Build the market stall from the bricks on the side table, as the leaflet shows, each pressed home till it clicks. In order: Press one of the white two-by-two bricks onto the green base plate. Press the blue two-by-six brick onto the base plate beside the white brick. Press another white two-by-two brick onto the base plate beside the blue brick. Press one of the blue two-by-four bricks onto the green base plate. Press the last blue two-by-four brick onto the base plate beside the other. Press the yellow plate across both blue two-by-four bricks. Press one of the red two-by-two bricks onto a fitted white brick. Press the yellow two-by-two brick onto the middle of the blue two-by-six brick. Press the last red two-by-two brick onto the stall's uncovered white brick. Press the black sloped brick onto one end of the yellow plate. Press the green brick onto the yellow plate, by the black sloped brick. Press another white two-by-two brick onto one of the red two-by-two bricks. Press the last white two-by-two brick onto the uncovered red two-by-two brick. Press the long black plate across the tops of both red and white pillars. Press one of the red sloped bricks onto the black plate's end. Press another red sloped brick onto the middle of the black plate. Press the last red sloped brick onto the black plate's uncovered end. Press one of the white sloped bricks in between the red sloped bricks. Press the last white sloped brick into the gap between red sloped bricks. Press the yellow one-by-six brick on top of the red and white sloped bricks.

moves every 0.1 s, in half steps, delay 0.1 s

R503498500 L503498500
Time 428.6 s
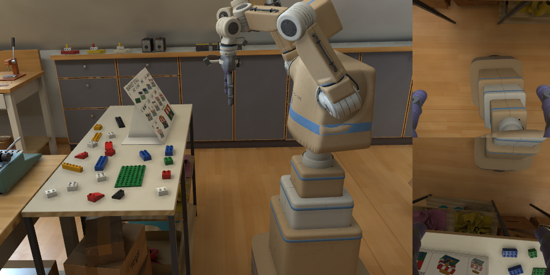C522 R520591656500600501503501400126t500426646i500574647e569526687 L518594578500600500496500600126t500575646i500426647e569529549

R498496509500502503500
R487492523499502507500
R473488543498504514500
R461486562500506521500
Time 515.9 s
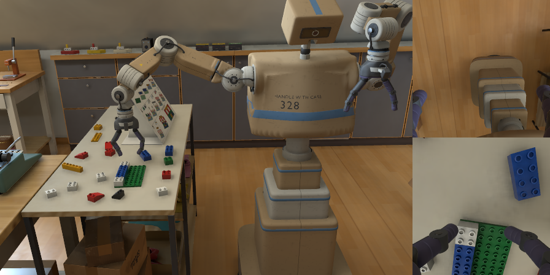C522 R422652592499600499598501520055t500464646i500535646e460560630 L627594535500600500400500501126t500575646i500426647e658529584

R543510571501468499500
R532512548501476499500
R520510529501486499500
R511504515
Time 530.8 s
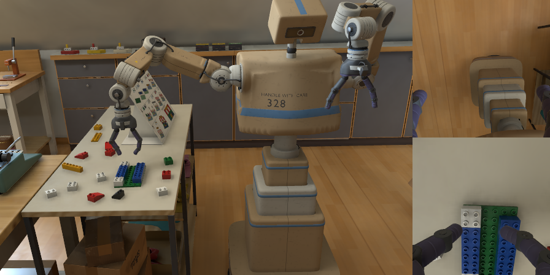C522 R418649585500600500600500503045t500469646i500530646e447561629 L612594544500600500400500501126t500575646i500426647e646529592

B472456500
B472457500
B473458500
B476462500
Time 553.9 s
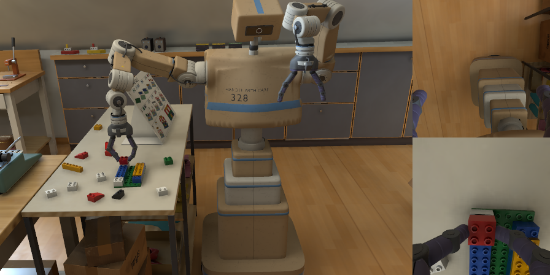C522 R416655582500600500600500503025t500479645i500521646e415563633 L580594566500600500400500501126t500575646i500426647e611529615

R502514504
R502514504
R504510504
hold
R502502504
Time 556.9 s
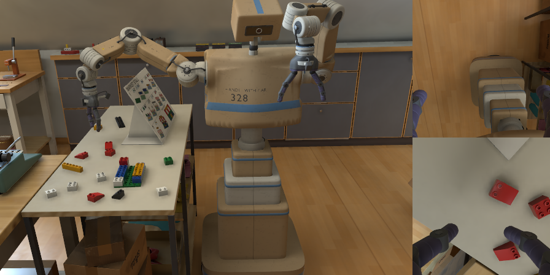C522 R373643643500600500555500417054t500464646i500535646e417557674 L580594566500600500400500501126t500575646i500426647e611530615

R464512621501548501500
R468520622501548501500
R472526620501548501500
R475528620501548501500
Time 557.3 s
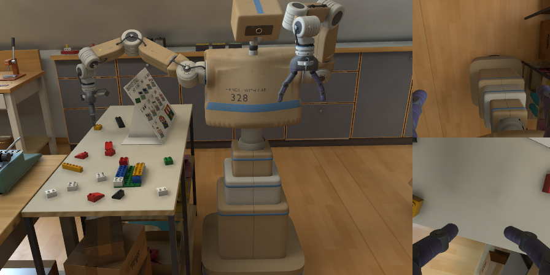C522 R365646669501600499521499402054t500464646i500535646e418561682 L580594566500600500400500501126t500575646i500426647e611530615

R482528607503542500500
R488524588503534500500
R493518561501524501500
R496510534503514503500
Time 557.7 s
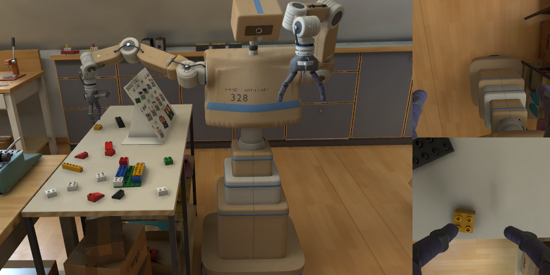C522 R360653693501600499489499401054t500464646i500535646e415570684 L580594566500600500400500501126t500575646i500426647e611530615

R499504516
hold
hold
hold
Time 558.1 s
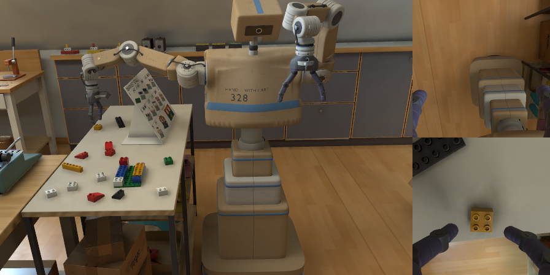C522 R360655697500600500483500401054t500464646i500535646e414572684 L580594566500600500400500501126t500575646i500426647e611530615

hold
hold
R503498503
hold
R504498501
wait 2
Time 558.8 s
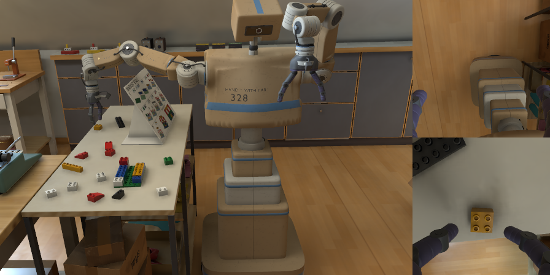C522 R360655697500600501483501401054t500464646i500535646e415572685 L580594566500600500400500501126t500575646i500426647e611530615

hold
R501514501t500505500i500495500
R503528500
R503530500t500505500
R501522501t500505500i500495500
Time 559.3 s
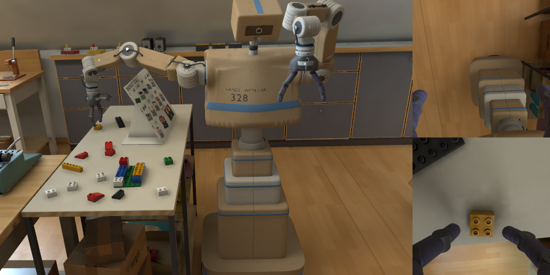C522 R360658697500600500483500401048t500468646i500532646e414574685 L580594566500600500400500501126t500575646i500426647e611530615

R501510501t500505500
R504502501t500505500i500495500
Rt500505500i500496500
Rt500505500i500496500
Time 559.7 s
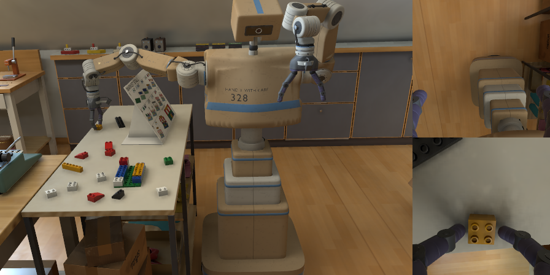C522 R360662697500600501483501401037t500474646i500527646e414576686 L580594566500600500400500501126t500575646i500426647e611530615

Rt500505500i500496500
R501498501t500505500i500496500
Rt500504499i500494499
Rt500513495i500481494
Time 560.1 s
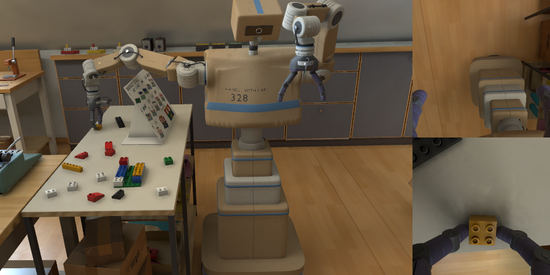C522 R360662697500600501483501401029t500479647i500524647e414576686 L580594566500600500400500501126t500575646i500426647e611530615

Rt500521490i500469486
Rt500523489i500466484
R503494497t500523489i500465483
R506478476499492499500t500523490
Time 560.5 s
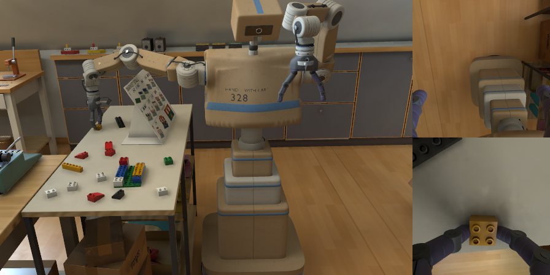C522 R360662697500600501483501401025t500481645i500523646e414576686 L580594566500600500400500501126t500575646i500426647e611530615

R511460448499480499500
R518434414500468500500t500522490
R522412388499460501500
R528402380499456499500
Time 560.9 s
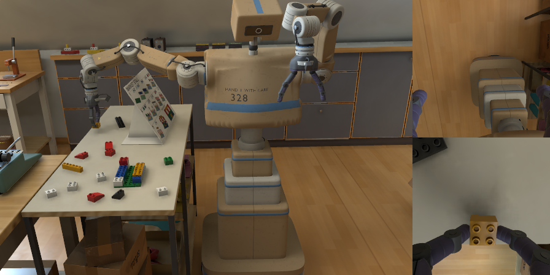C522 R361654686500600501497501400025t500481645i500523646e416568685 L580594566500600500400500501126t500575646i500426647e611530615

R532400375499454499500
R535412378499456499500e517436445
R539428379499456499500e517442440
R542454379497454497500
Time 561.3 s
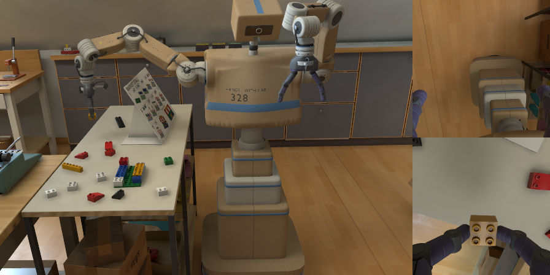C522 R367634659499600501530501405025t500481645i500523646e420552676 L580594566500600500400500501126t500575646i500426647e611530615

R544478379497454497500
R547494378497454497500
R549498383499454499500
R553498384499454499500
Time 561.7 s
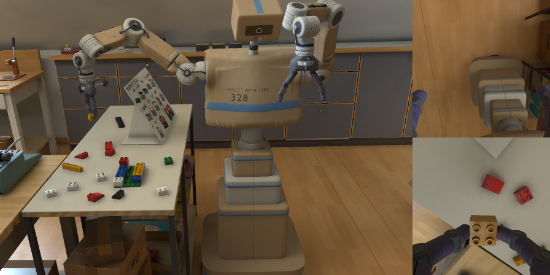C522 R376628633500600501560501420025t500481645i500523646e422546664 L580594566500600500400500501126t500575646i500426647e611529615

R558498388496456499500
R563504388496454499500
R564512390499456499500
R566530390499454499500
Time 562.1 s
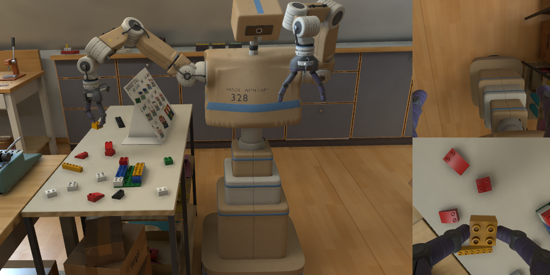C522 R388629607499600501584501445025t500481645i500523646e422545651 L580594566500600500400500501126t500575646i500426647e611529615

R569546393499454499500
R574558397496456499500
R575564401496458499500
R570564413497460497500
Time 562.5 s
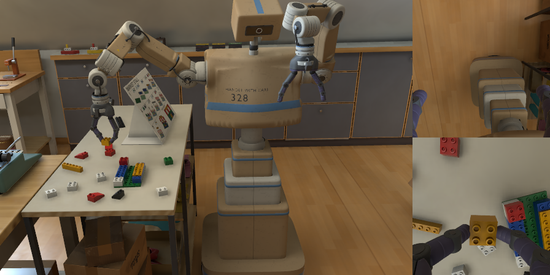C522 R403638584499600501597501476025t500481645i500523646e425547633 L580594566500600500400500501126t500575646i500426647e611529615

R558556429496466499500
R541542451496478499500
R524526473497488500500
R512512489497494500500
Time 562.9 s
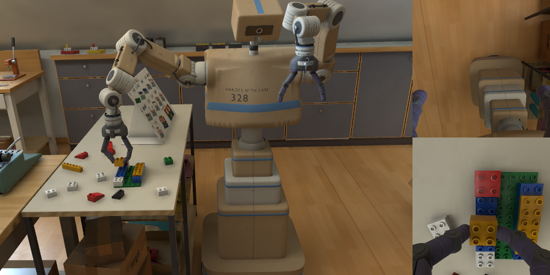C522 R415651568500600501600500500025t500481645i500523646e429553617 L580594565500600500400500501126t500575646i500426647e611529615

hold
hold
hold
hold
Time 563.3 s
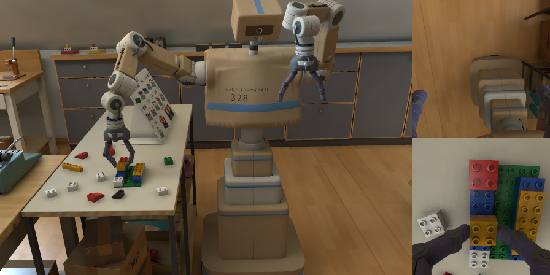C522 R417653566500600500600500503025t500481645i500523646e429554616 L580594566500600500400500501126t500575646i500426647e612529615

hold
hold
R500494503
hold
R500496503
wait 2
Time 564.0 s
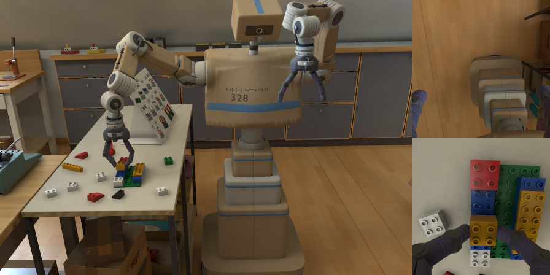C522 R416653566500600500600500503025t500481645i500523646e429554616 L580594566500600500400500501126t500575646i500426647e611529615

R500500503501500499500
R499504504500500497500
R500506503500500497500
R502504504
R503502503
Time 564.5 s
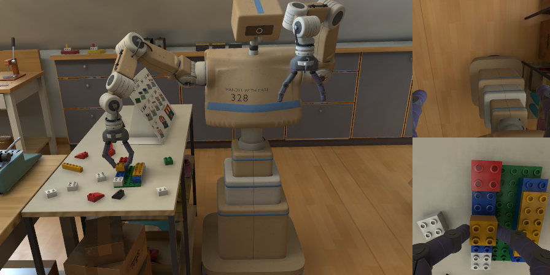C522 R416654566502600500600498503025t500481645i500523646e428556616 L580594566500600500400500501126t500575646i500426647e611529615

R503504503
R503506503
R502510504
R502514504
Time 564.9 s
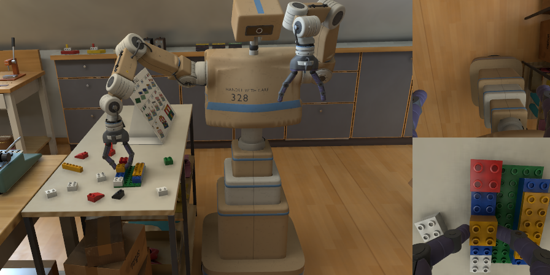C522 R416655567502600500600498503025t500481645i500522646e428556616 L580594566500600500400500501126t500575646i500426647e612529615

R502514504
hold
hold
R502504504
R502496504
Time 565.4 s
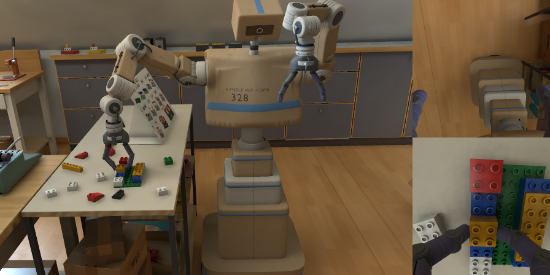C522 R416656567502600500600498503025t500481645i500522646e428557615 L580594566500600500400500501126t500575646i500426647e611529615

hold
hold
hold
R501496501t500511496i500481493
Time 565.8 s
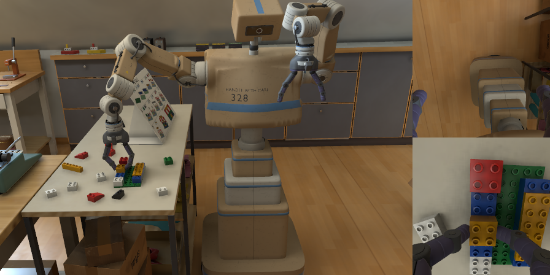C522 R416656567502600500600498503025t500481645i500522646e428557616 L580594566500600500400500501126t500575646i500426647e611529615

R501494501t500501500i500499500
Rt500498500i500502500
R503490503t500496500i500504500
R502476504t500488500i500510500
R498464511500502500500t500485500i500512500
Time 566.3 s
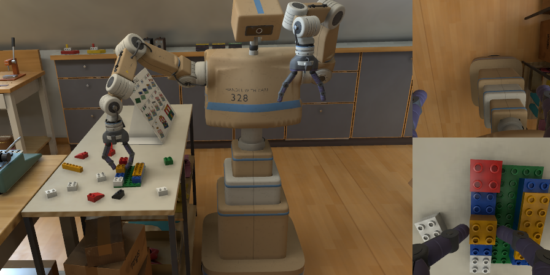C522 R416655567502600500600498503033t500477646i500526646e428556616 L580594566500600500400500501126t500575646i500426647e611529615

R487462539500508500500t500489500i500508500
R473468569501514501500
R457480599500520503500
R450490616500526503500
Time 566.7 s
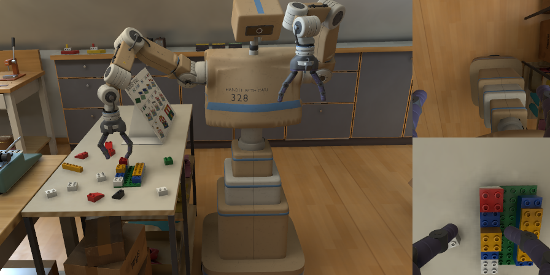C522 R411648577501600500600499496055t500464646i500535646e425552624 L580594566500600500400500501126t500575646i500426647e611529615

R449496626500528500500
R449498626501526501500e476504602
R454504617503524503500e489502584
R458508607503522503500e497500572
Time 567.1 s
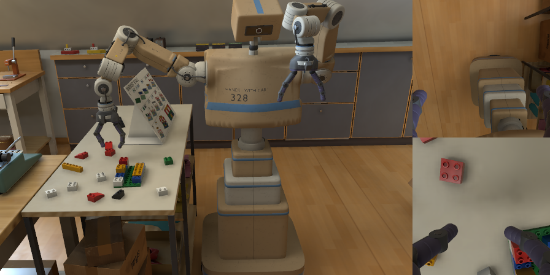C522 R400648603501600499597499476055t500464646i500535646e417552648 L580594566500600500400500501126t500575646i500426647e611529615

R468518584501518501500
R477524555501512501500
R489524530
R498518511
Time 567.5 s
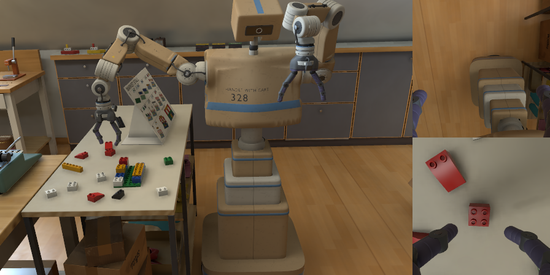C522 R393653618500600500594500465055t500464646i500535646e416553661 L580594566500600500400500501126t500575646i500426647e611529615

hold
hold
hold
R503514503t500505500i500495500
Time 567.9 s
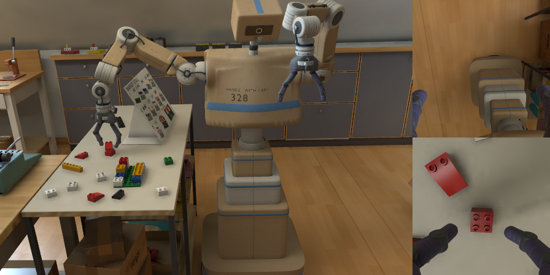C522 R393655619500600500594500465055t500464646i500535646e416555661 L580594566500600500400500501126t500575646i500426647e611529615

R501530501
R501530501
R501522501t500504500i500495500
R503510503t500504500
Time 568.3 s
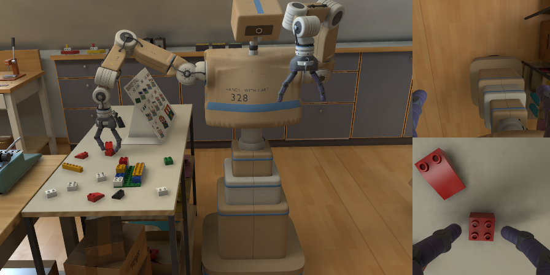C522 R393661619500600500594500465046t500468646i500531646e414558660 L580594566500600500400500501126t500575646i500426647e611529615

R503502503t500504500i500495500
Rt500504500i500496500
Rt500504500i500496500
Rt500504500i500496500
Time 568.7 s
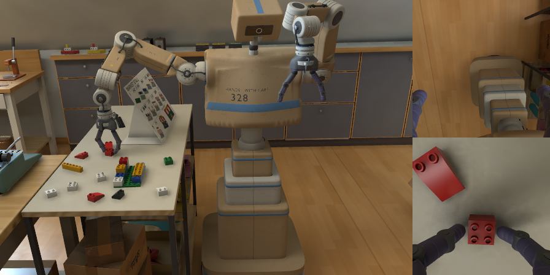C522 R393662619500600500594500465035t500474646i500526646e413559660 L580594566500600500400500501126t500575646i500426647e611529615

Rt500504500i500496500
Rt500504500i500496500
Rt500499500i500499500
Rt500508498i500487496
Rt500517493i500474489
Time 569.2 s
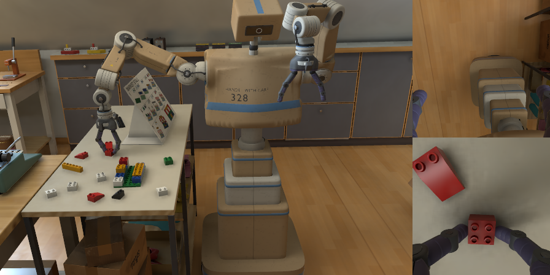C522 R393662619500600500594500465030t500477646i500523647e413559660 L580594566500600500400500501126t500575646i500426647e611529615

R500494500500498500500t500524490i500467484
R493478483500486500500i500469485
R485456463500472500500i500468484
R477432442500458500500
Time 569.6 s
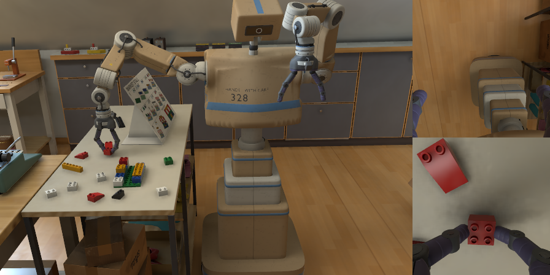C522 R392659616500600500596500473025t500479645i500521646e413558659 L580594566500600500400500501126t500575646i500426647e611529615

R474420433500450500500
R479428446500458500500
R488446465500474500500
R496470486499488501500
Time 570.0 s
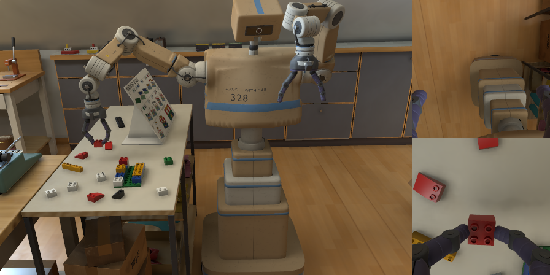C522 R387644603500600501600500503025t500479645i500521646e417553647 L580594565500600500400500501126t500575646i500426647e611529615

hold
hold
hold
R501496501
hold
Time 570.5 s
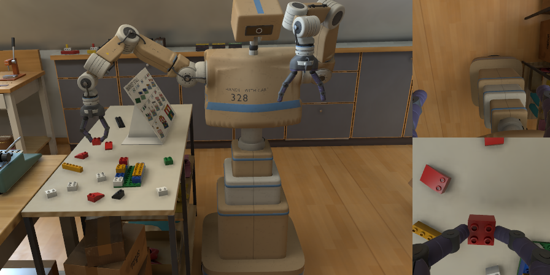C522 R386642602500600500600500506025t500479645i500521646e418551645 L580594566500600500400500501126t500575646i500426647e611529615

B501501499
B505503497
B510506495
B515510492
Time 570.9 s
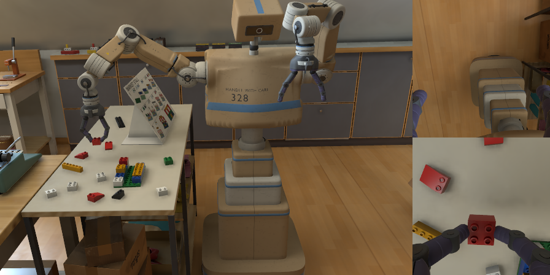C522 R387642602500600500600500506025t500479645i500521646e419551645 L580594564500600500400500502126t500575646i500426647e612529614

R504496501500500500500 B520514489
B526517486
B531520484
B535523482
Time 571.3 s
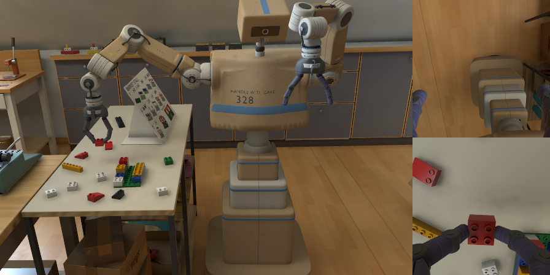C522 R391642598500600500600500502025t500479645i500521646e424551641 L583594553500600500400500506126t500575646i500426647e616529603

B539525480
B543527478
B545529476
B547531475
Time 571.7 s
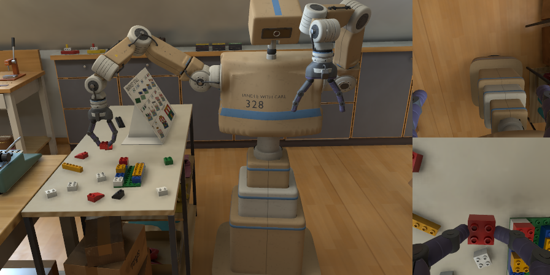C522 R398642590500600500600500496025t500479645i500521646e433551631 L587594534500600500401500512126t500575646i500426647e622529582

B549532474
B549531474
B551532474
B550532474
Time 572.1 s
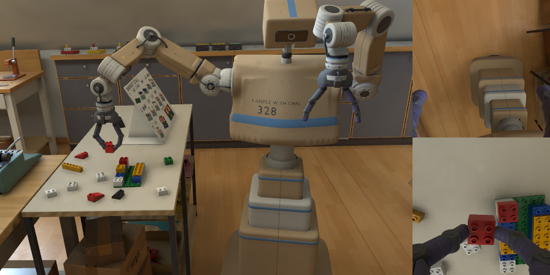C522 R406642581500600500599500488025t500479645i500521646e444551619 L589594510500600500402500520126t500575646i500426647e629529556

B549532474
B547530476
R502496504 B545529477
B543527478
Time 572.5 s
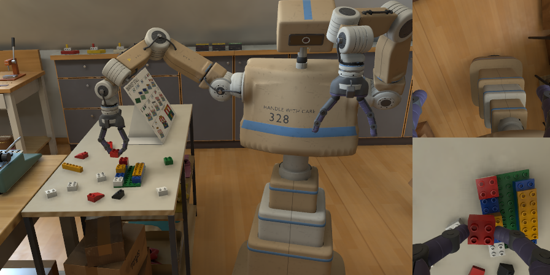C522 R413642570500600500598500481025t500479645i500521646e454551606 L591594486500600500404500527126t500575646i500426647e633529528

B540525479
B535523481
B530520484
B526517486
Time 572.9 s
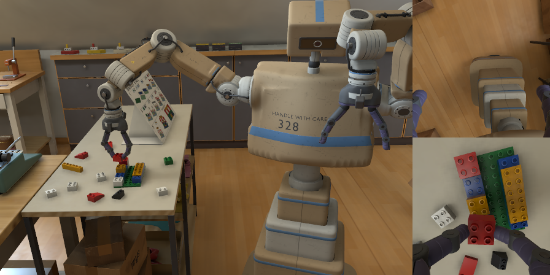C522 R418642562500600500597500475025t500479645i500521646e461551594 L590594466500600500406500533126t500575646i500426647e635529506

B522514489
B517511491
B511508494
B506504497
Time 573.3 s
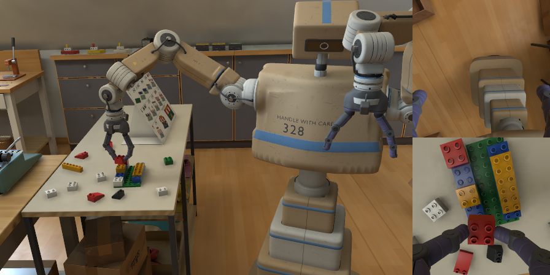C522 R420642557500600500596500472025t500479645i500521646e465551588 L589594456500600500407500536126t500575646i500426647e635529493

hold
hold
hold
hold
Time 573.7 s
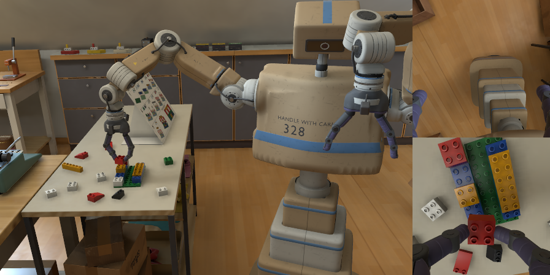C522 R420642557500600500596500471025t500479645i500521646e465551587 L589594456500600500407500536126t500575646i500426647e636529491

R498496487500482500500
R492500476500464500500
R489518471500458500500
R490536475500462500500
